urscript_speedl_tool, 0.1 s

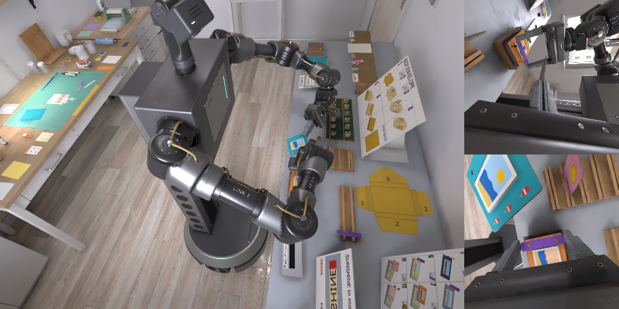R 187 933 619, 9 91 41, 98 0 -22, 85. L 212 854 744, -55 27 -79, -43 -90 -2, 2. Base. Camera 1018, -9 79 61, 99 12 0

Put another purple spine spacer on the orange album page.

speedl(in_tool([0.003, 0.000, 0.018, 0.00, 0.00, 0.00]), a=5) # right
rq_move(68) # right
speedl(in_tool([0.000, 0.000, 0.000, 0.00, 0.00, 0.00]), a=5) # left
rq_move(255) # left
set_base([0.000, 0.000, 0.00])
